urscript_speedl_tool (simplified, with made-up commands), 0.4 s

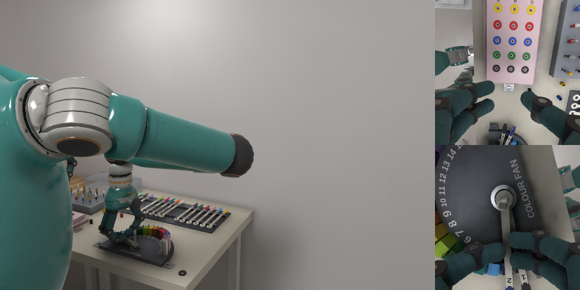R -239 452 824, 1 100 -2, -68 -1 -73, 2, tips 0 -10 130, 12 9 131, -12 9 130. L -439 331 915, -1 100 1, 42 0 91, 29, tips 0 24 146, 12 -22 147, -12 -22 147. Base. Camera 474, 0 23 97, 100 -1 0

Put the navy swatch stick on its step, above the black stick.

right: speedl(in_tool([0.000, 0.000, 0.000, 0.00, 0.00, 0.00]), a=5)
right: rq_move(235)
right: set_thumb([0.000, -0.016, 0.001])
right: set_index([0.000, 0.015, 0.003])
right: set_middle([0.000, 0.015, 0.004])
left: speedl(in_tool([0.000, 0.000, 0.000, 0.00, 0.00, 0.00]), a=5)
left: rq_move(196)
left: set_thumb([0.000, 0.000, 0.000])
left: set_index([0.000, 0.000, 0.000])
left: set_middle([0.000, 0.000, 0.000])
set_base([0.000, 0.000, 0.000])
